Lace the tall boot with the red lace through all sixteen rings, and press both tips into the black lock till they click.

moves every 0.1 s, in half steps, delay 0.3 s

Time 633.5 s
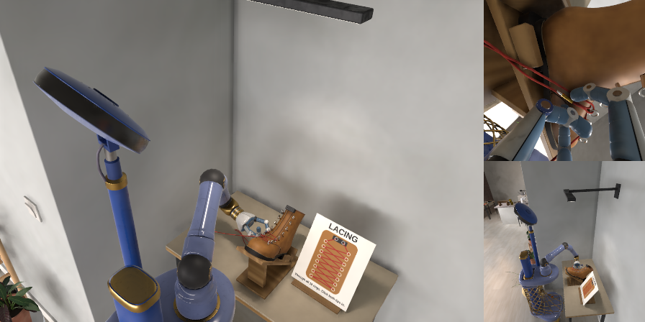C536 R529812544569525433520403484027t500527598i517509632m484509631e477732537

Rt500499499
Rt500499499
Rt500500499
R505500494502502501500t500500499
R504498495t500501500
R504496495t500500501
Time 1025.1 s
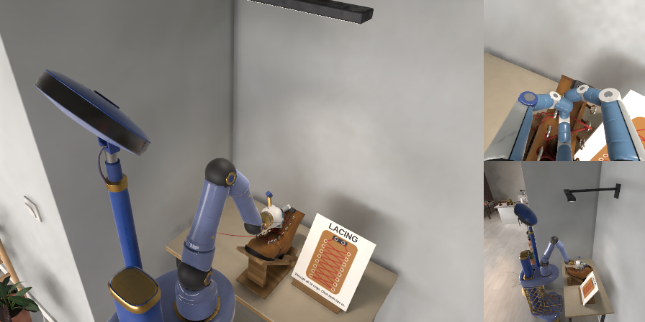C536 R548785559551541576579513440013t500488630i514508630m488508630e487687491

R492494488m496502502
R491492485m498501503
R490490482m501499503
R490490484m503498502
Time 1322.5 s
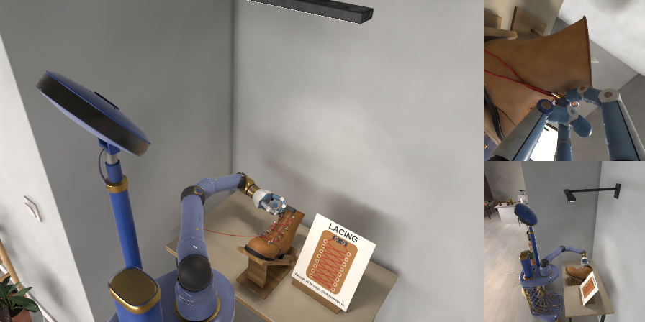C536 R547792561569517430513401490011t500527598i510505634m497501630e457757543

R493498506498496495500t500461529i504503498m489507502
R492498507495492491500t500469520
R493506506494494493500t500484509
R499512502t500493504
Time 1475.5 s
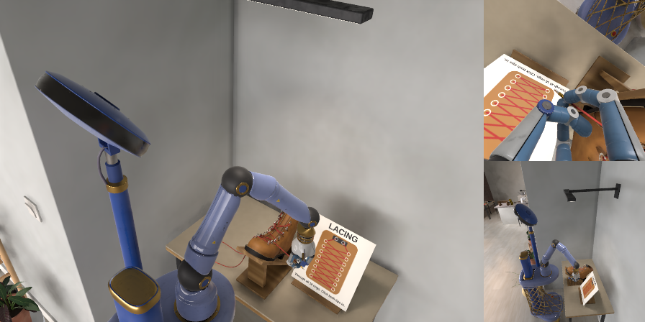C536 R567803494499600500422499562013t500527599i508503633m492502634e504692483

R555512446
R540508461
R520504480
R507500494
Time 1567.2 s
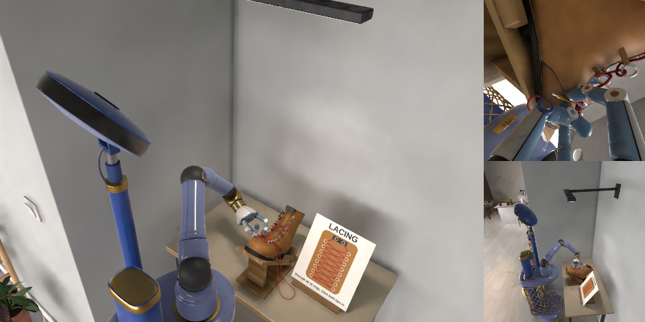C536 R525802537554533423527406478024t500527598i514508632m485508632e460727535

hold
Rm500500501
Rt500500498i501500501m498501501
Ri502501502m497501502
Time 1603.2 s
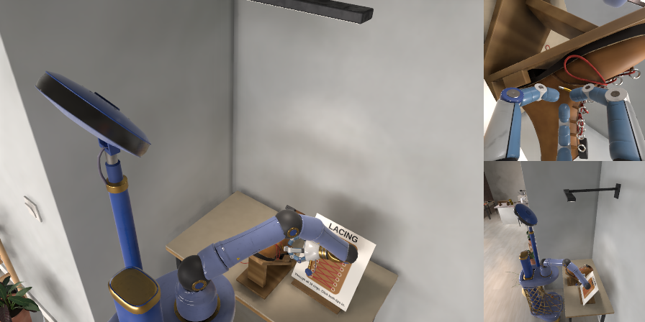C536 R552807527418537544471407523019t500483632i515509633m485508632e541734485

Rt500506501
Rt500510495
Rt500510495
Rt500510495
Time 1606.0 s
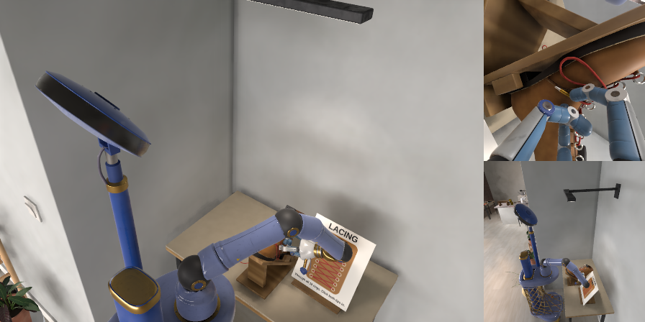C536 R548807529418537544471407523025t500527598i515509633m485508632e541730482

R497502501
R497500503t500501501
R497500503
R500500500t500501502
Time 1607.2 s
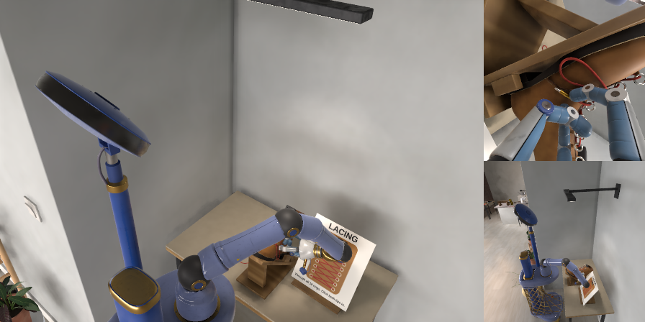C536 R547807529418537544471407523025t500527598i515509633m485508632e541730483

R497500501497494503500t500501502
R497500501497492501500
R499500502499494502500
Rt500499498
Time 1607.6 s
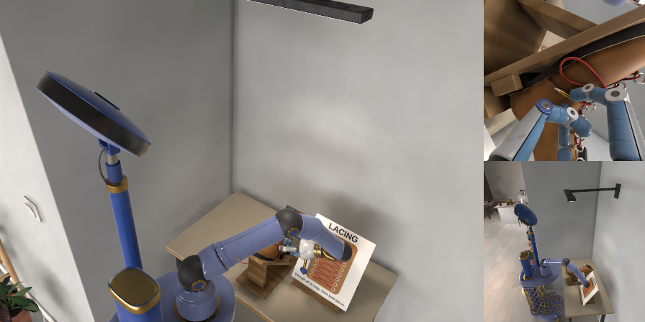C536 R547807529417537542471407524025t500527599i515509632m485508632e541732483

R497500501500498500500t500499499
Rt500499499
Rt500500499
hold
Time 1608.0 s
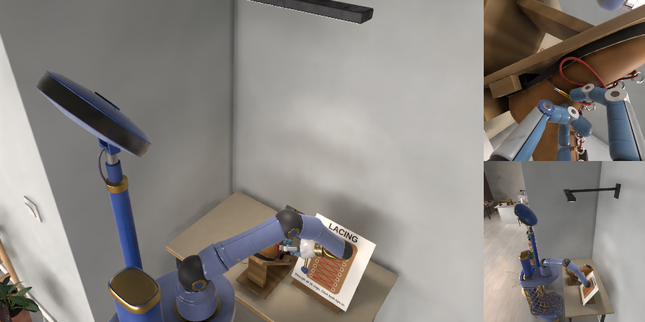C536 R547807529415536539471407523025t500527598i515509633m485508632e541733484

Rt500500501
hold
R498502499t500500502
R500504496t500501502
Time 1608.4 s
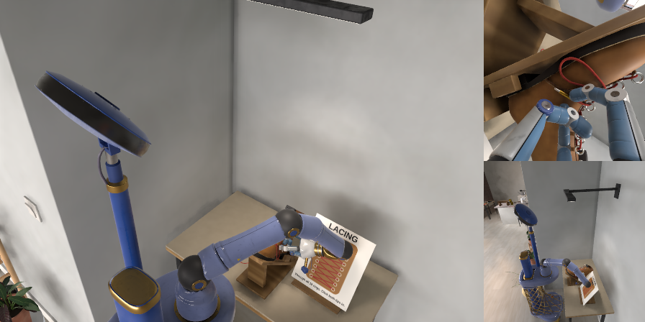C536 R547807529415536539471407523025t500527597i515509633m485508632e541733484

hold
Rt500500498
Rt500499499
Rt500499499
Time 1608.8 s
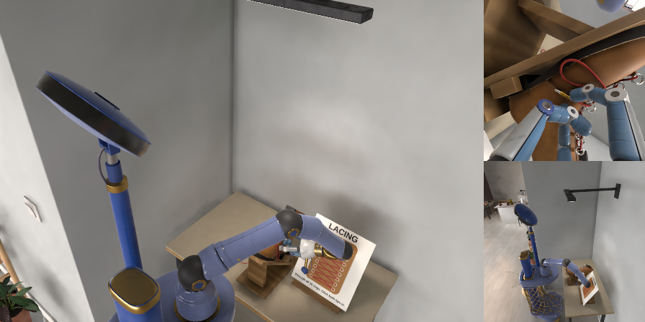C536 R547808529415536539471407523025t500527599i515509633m485508632e541733484

Rt500499499
Rt500500499
Ri497497501m504498501
Rt500501501
hold
Rt500501502i497497501m504498501
Rt500500501i497498500m504498499
Rt500499499i496498501m505498499
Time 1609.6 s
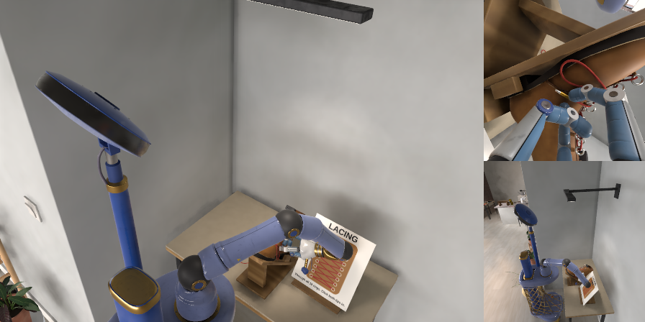C536 R547808528415536539471407523020t500527599i512507633m488506633e541733484

Rt500499499i495498499m505497497
Rt500499499m505497498
Rt500500499m506497496
hold
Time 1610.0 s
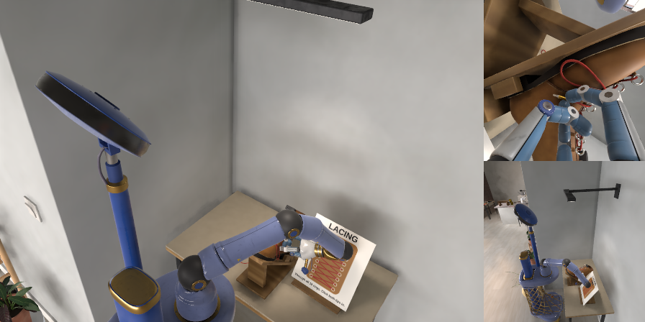C536 R547808528415536539471407523014t500527598i509504634m492504633e541733484

Ri498500500
Rt500500501
Ri498501500
Rt500501502
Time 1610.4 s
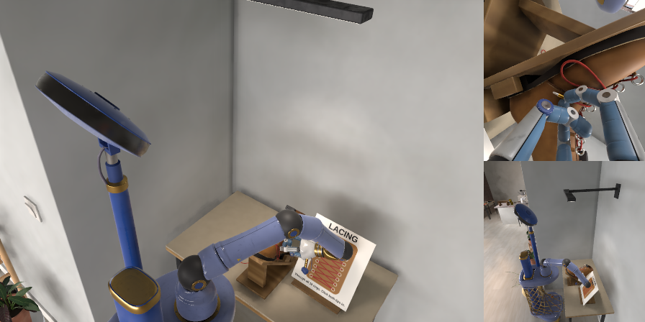C536 R547808529415536539471407523013t500527597i508503633m492503633e541733484

R503498499
R503496497
R505494498
R508494497
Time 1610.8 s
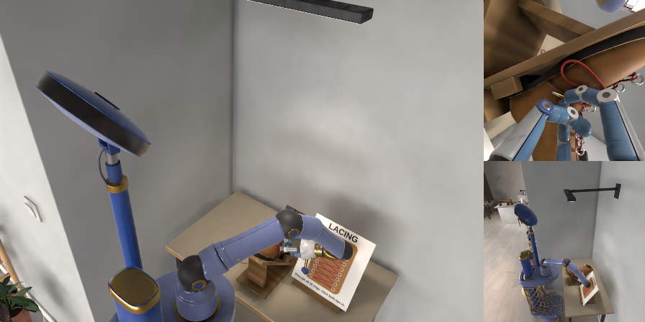C536 R547808529415536539471407523014t500527599i508503634m492503633e541733484

R508492497
R508490497
R505492498
hold
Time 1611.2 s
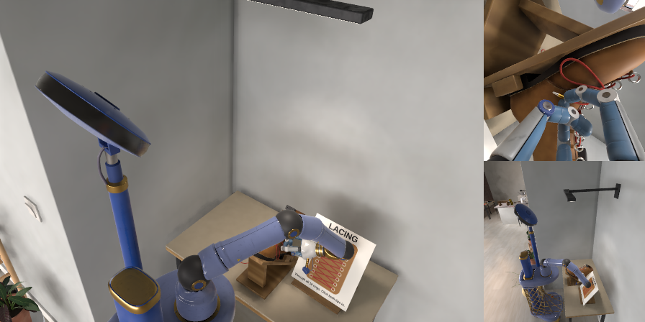C536 R548806528415536539471407523014t500528600i508503634m492503633e541733484

hold
R506488492495504487500
R512474483488510473500
R516458474481516459500
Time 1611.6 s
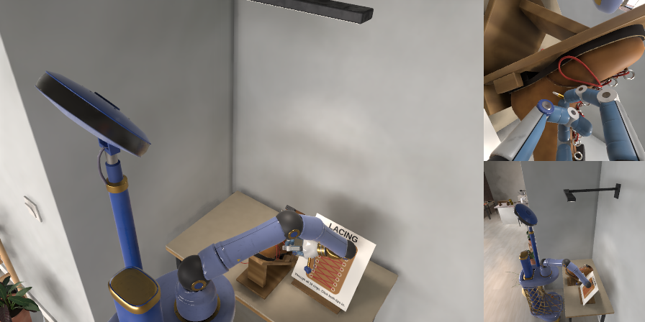C536 R549805528415536539471407523014t500528600i508503634m492503633e542733483

R520450470476518450500
R523446464474518445500
R524444461472518446500
R528436451468516450500
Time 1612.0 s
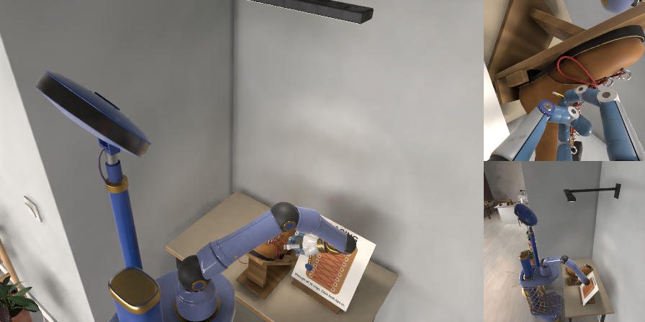C536 R553799523433562541451422538014t500528600i508503634m492503633e531713481

R533430442464512458500
R534430439463512461500
R534430439463512461500
R534432439461512460500
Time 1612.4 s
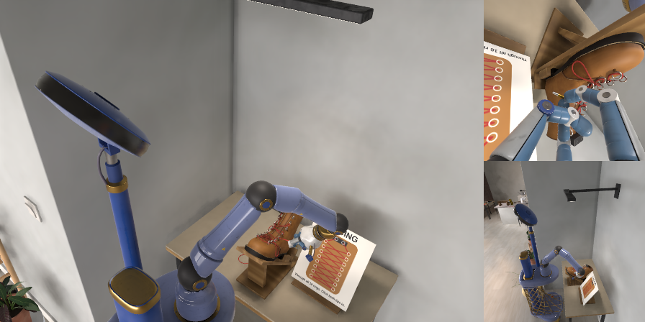C536 R559788514462587532435450557014t500528600i508503634m492503633e511694478

R535432437462512463500
R536438435473510468500
R538442429485506474500
R538446425492504479500
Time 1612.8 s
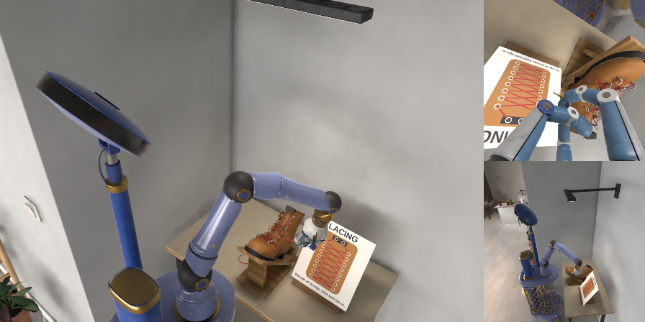C536 R567774500491599510432487572014t500528600i508503634m492503633e496686475

R537448422496502480500
R537450422497502481500
R537448422497502481500
R537450422497502481500
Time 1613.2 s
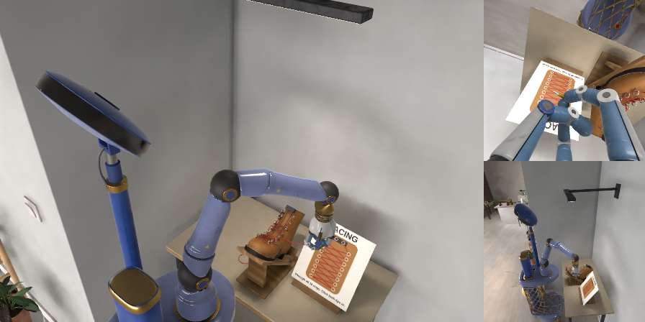C536 R576760482511599500435508576014t500528600i509504634m493503633e490683469

R537448422498502479500
R537450422499502482500
R537450422499504482500
R534454419498506479500
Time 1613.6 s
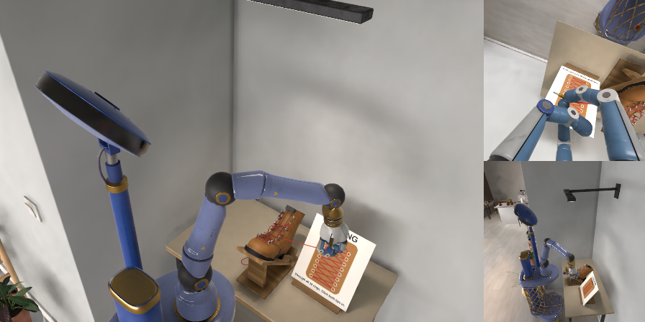C536 R583750468523597499438516577014t500528600i509504634m493503633e488682465

R529456416496508479500
R524458412496512480500
R520464411496516480500
R519466410494518480500
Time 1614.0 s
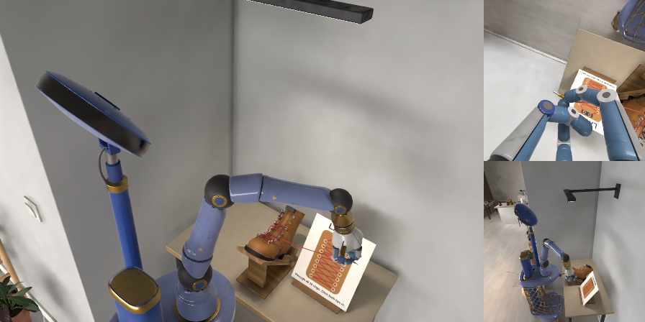C536 R591740450536593497443525578014t500528600i509504634m493503633e488682462

R517466409494518480500
R517466409494518480500
R517466409494520480500
R517466409495520478500
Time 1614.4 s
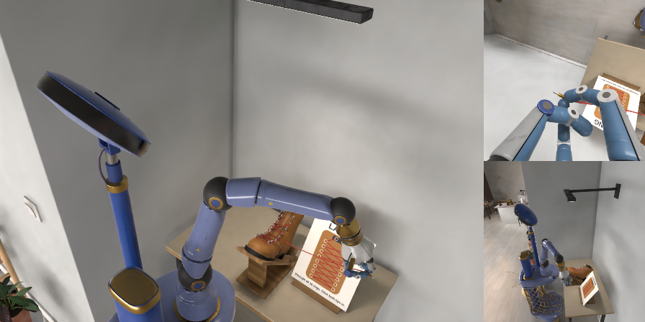C536 R596731428550586488458535584014t500528600i509504634m493503633e488682459

R515468408494518480500
R513470407495518482500
R510474406495520482500
R506476404495520482500
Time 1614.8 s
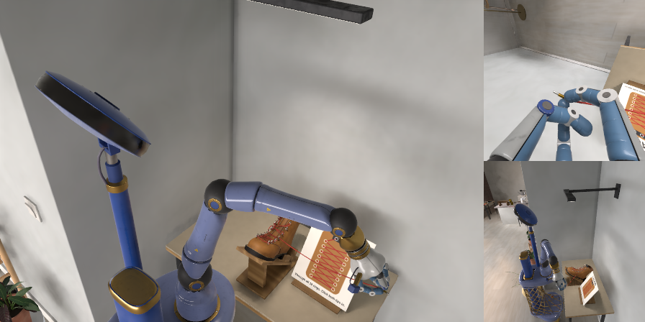C536 R599724411558578479474543587014t500528600i509504634m493503633e490682457

R503478405494518484500e526510490
R504478403494518484500
R504478408494518484500
R501482424495514487500
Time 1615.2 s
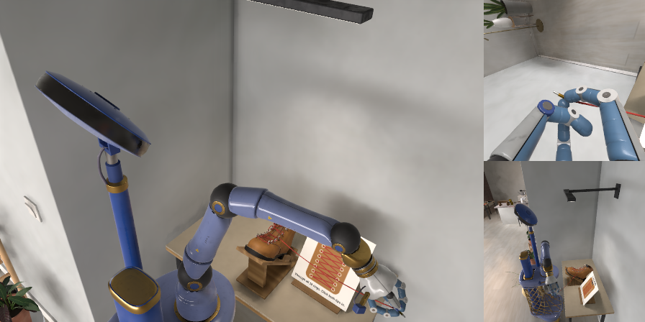C536 R601719390564570468492547588014t500528600i509503634m493503633e495684454

R500488445495510491500
R502494472
hold
R500498500498502499500
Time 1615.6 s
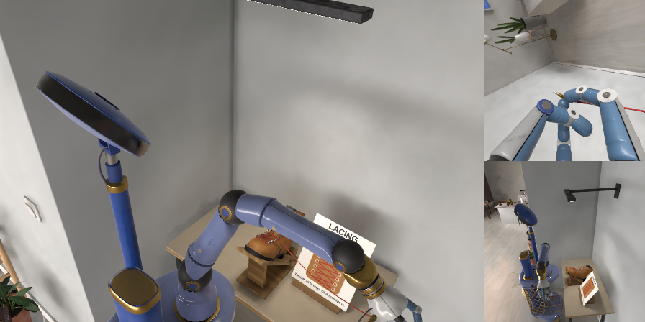C536 R602714371566563458507551586014t500528600i509503634m493503633e500687450

R499498502
hold
hold
hold
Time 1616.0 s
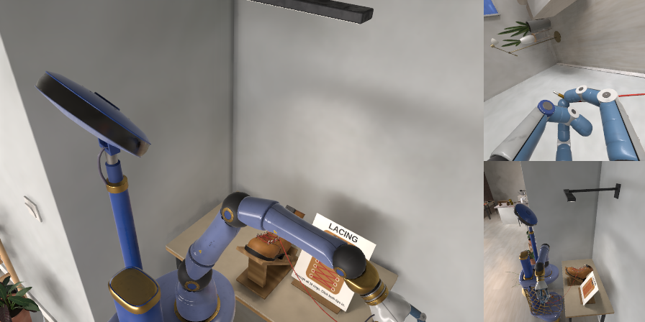C536 R602714370566562457508551585014t500528600i509503634m493503633e501687450

hold
R500500500
hold
hold
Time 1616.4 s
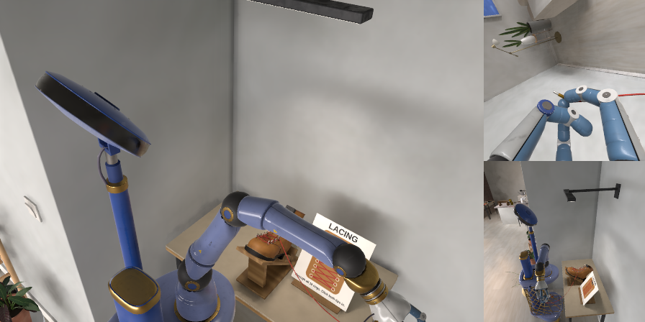C536 R602714370566562457508552585014t500528600i509503634m493503633e500687450

hold
hold
hold
hold
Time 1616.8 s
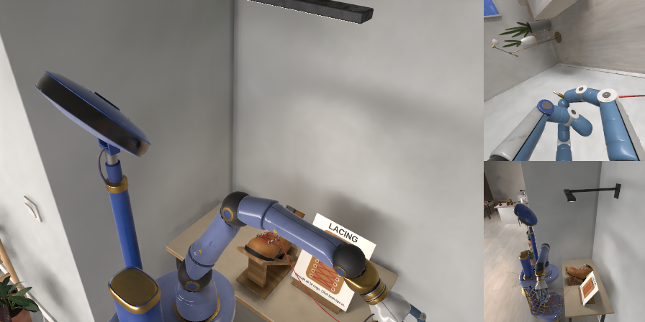C536 R602714370566562457508552585014t500528600i509503634m493503633e501687450

hold
hold
hold
hold
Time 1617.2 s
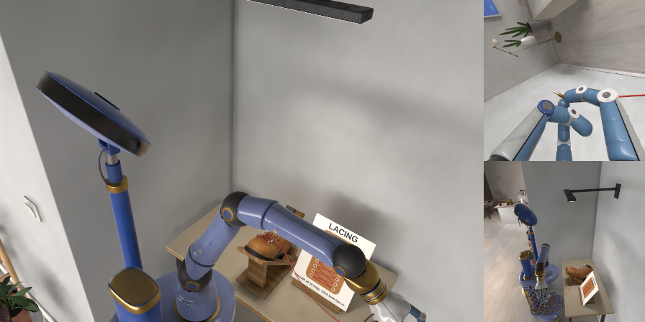C536 R602714370566562457508552585014t500528600i509503634m493503633e501687450

hold
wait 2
R500498504503500499500
R503488523507500499500
R505476546511500500500
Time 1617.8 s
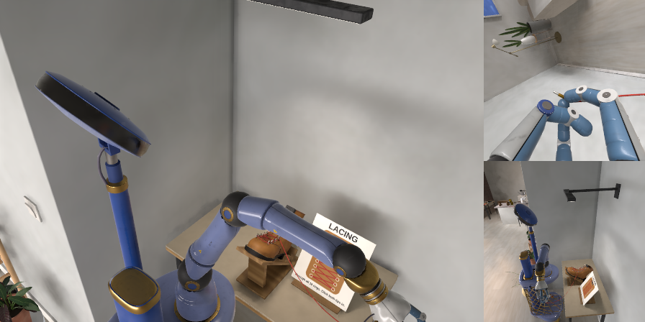C536 R602714370566562457508552585014t500528600i509503634m493503633e501687450

R506466570515500500500
R508460585520502500500
R509458592522502499500
R508462594522500499500
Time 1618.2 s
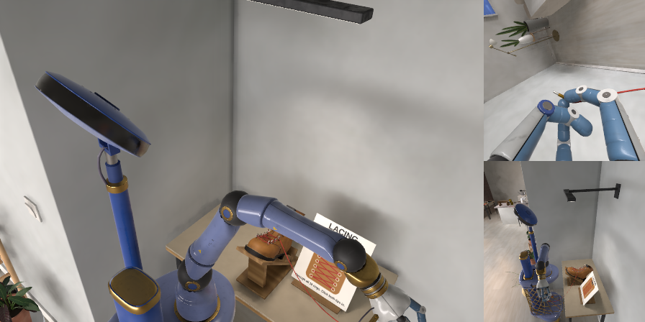C536 R603710379566564461508545589014t500528600i509503634m493503633e499686452

R505472596521498503500
R501484601521498507500
R496498601519498511500
R493510602519498515500
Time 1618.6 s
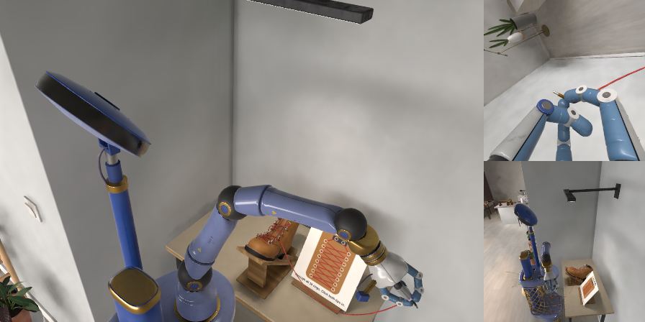C536 R604702399566570471509531595014t500528600i509503634m493503633e497685456

R492514601518496514500
R492516601518496514500
R491518603518496514500
R490518601519498515500
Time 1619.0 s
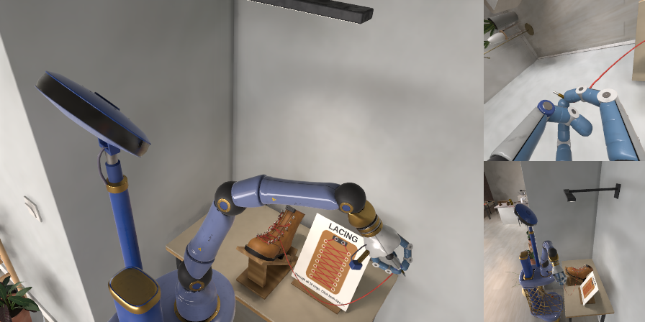C536 R603703418560577480507520598014t500528600i509503634m493503633e495684460

R486528595520506518500
R482540588520516520500
R478554578521530522500
R475564570522544523500
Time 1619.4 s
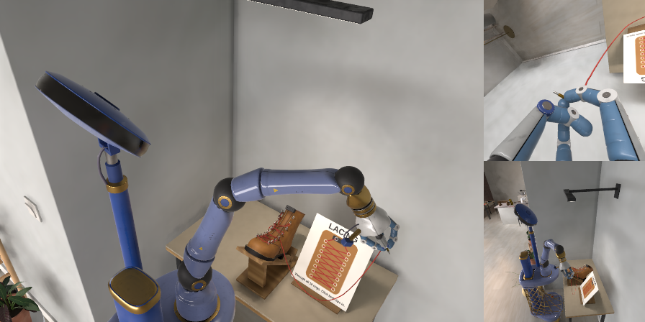C536 R601707440552585491504508600014t500528599i509503634m493503633e495684464

R471572564523550526500
R470572561523550526500
R469572559523552528500e517510532
R469574559521552527500
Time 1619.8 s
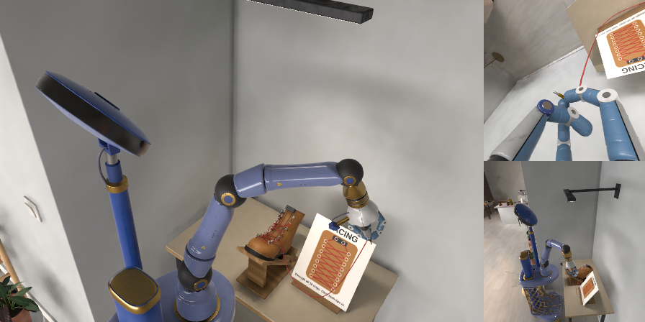C536 R596720456537593494529495596014t500528600i509503634m493503633e496685468

R467572560517554521500
R463568553513556515500
R459562552509558513500
R458560554506560511500
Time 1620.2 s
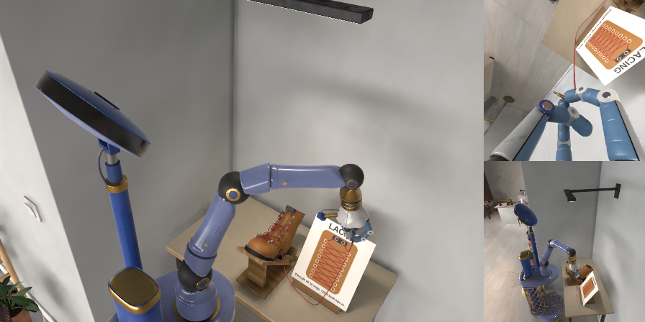C536 R588737470516599499568490573014t500528600i509503634m493503633e498686474

R459562552505560509500
R457560551503560508500
R458558549503560508500
R461558548503558508500
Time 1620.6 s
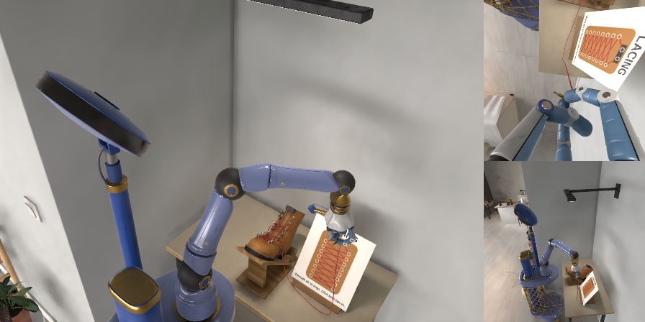C536 R579751482508600499593493536014t500528600i509503634m493503633e493686478

R468546538503546508500
R477532527504532506500
R489518515503518503500
hold
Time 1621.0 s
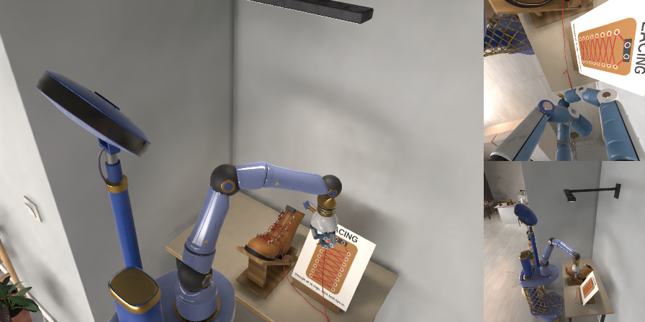C536 R571762491502600499600498500014t500528600i509503634m493503633e491686482

hold
hold
hold
R498502504500502500500
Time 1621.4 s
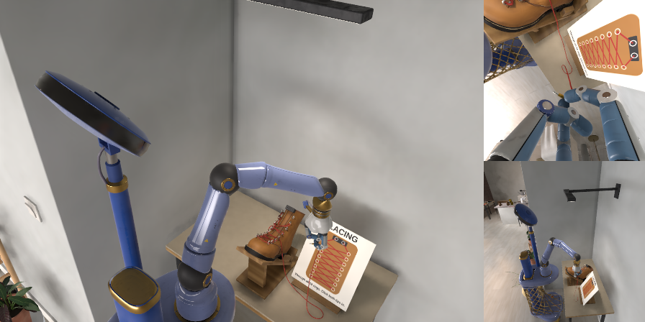C536 R569765494500600500599500488014t500528600i509503634m493503633e491686483

R493514516500512500500
R485530533500526500500
R477546551498540499500
R472556562498550499500
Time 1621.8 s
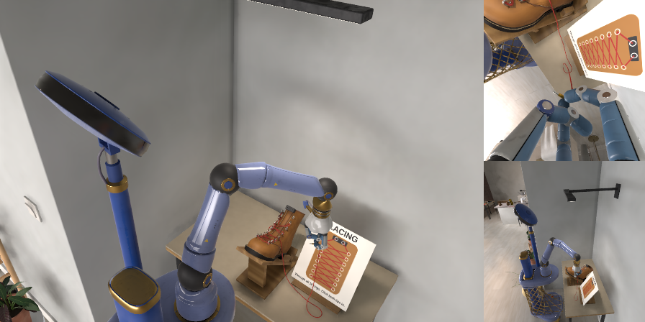C536 R569766494500600500599500487014t500528600i509503634m493503633e491686483

R470558567501554498500
R467556568501552498500e485518548
R464550571500536500500e483518547
R462542575500518500500
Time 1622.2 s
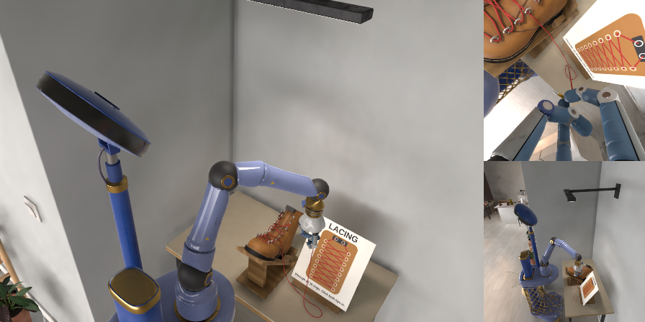C536 R564776506500600499590500457014t500528600i509503634m493503633e489688490

R459534572
R457526566
R456518555
R455512546
